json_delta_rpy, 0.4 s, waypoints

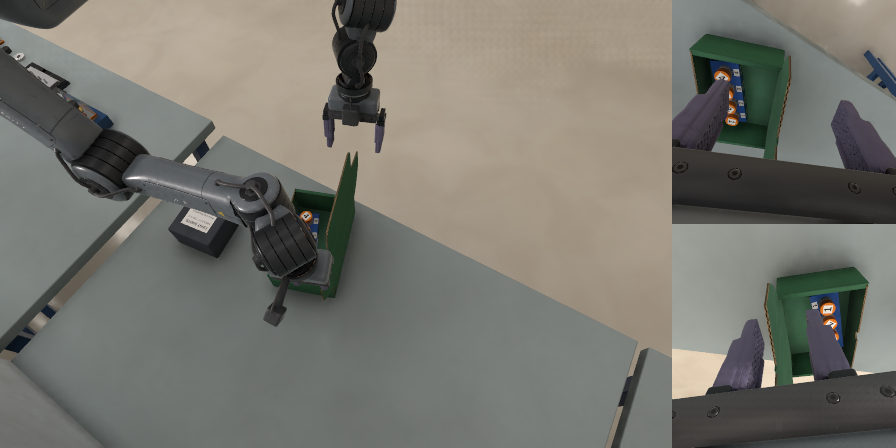R 559 -213 229, -3 15 -99, -96 -29 -1, 40. L 492 103 230, 4 -16 -99, 96 27 0, 94. Base. Camera 772 -413 932, -28 40 -87, 89 46 -7

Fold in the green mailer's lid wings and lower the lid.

{"right": {"position": {"x": 18.6, "y": 5.4, "z": 2.2}, "rotation": {"roll": 1.4, "pitch": 0.9, "yaw": -1.6}}, "left": {"position": {"x": -0.2, "y": 0.1, "z": -0.1}}}
